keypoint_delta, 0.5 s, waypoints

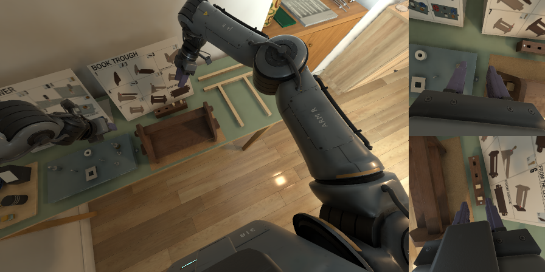R -114 497 461, -42 89 -18, -40 0 92, 34. L -396 509 224, -16 91 39, 93 0 37, 40. Base. Camera 704, 0 93 36, 100 0 0

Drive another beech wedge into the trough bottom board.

R499606502499501500499500500 L500500500500500500500500500 B500500500
